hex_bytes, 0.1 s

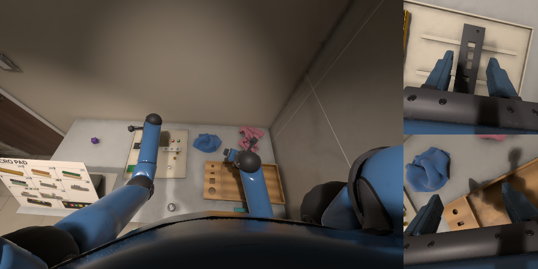R 163 678 310, 2 87 50, 92 18 -34, 94. L -339 774 444, -49 87 0, -1 0 100, 54. Base. Camera 840, 0 84 54, 100 0 0

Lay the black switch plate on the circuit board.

8008008008008008000007F87FE82A8008008006DC800800800
